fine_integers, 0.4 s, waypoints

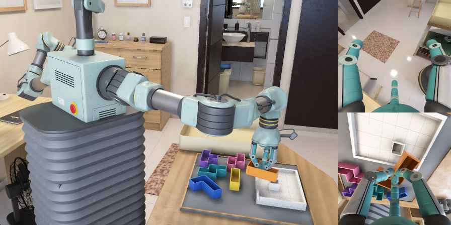R 350 -575 101, 0 0 -100, -95 -33 0, 0, tips 0 -10 146, 6 4 146, -6 4 146. L 312 539 272, 75 -34 -56, -15 -92 35, 142, tips 0 82 147, 71 -41 147, -71 -41 147. Base. Camera -563 -1094 655, 63 69 -34, 74 -67 2
35016,-57493,10143,-25563,18241,40,0,0,-970,14636,582,373,14602,-579,363,14586,31249,53904,27197,24791,223,11911,14210,0,8202,14656,7107,-4109,14652,-7109,-4105,14653,0,0,0

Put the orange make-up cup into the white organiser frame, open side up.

40926,-57600,10167,-16135,26996,-38,428,0,587,13776,-910,-879,13485,842,-898,13389,31233,53909,27187,24782,222,11926,14210,0,8202,14656,7108,-4110,14652,-7110,-4106,14652,31,-5,-2
